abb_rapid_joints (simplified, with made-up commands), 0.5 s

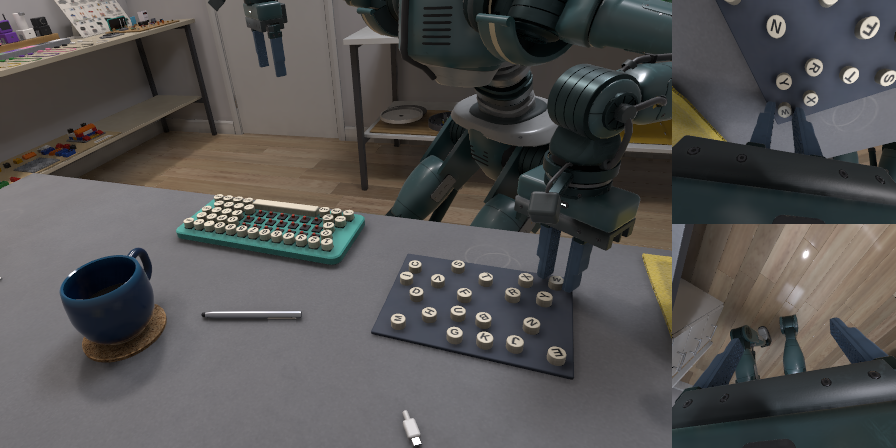R joints 108 46 -88 116 -72 98 -109, 382 -166 186, 0 0 -100, 0 -100 0, 110. L joints 118 113 -118 119 80 -94 16, 259 498 25, 0 0 -100, 15 -99 0, 23. Torso joints 251. Base. Camera 647 794 385, -30 -80 -52, -91 41 -10
T_ROB_R: MoveAbsJ [107.8,46.4,-87.8,115.8,-72.3,98.0,-109.1], v10, fine, tool0;
T_ROB_R: g_MoveTo 110.0;
T_ROB_L: MoveAbsJ [118.2,113.4,-118.0,118.9,79.9,-93.8,16.4], v10, fine, tool0;
T_ROB_L: g_MoveTo 23.0;
Set_torso [250.9];
Set_base [0.0,0.0,0.0];

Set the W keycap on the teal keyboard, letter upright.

T_ROB_L: MoveAbsJ [118.0,113.4,-118.0,119.1,79.6,-93.7,16.6], v10, fine, tool0;
T_ROB_L: g_MoveTo 0.0;
Set_base [-0.2,0.0,0.0];
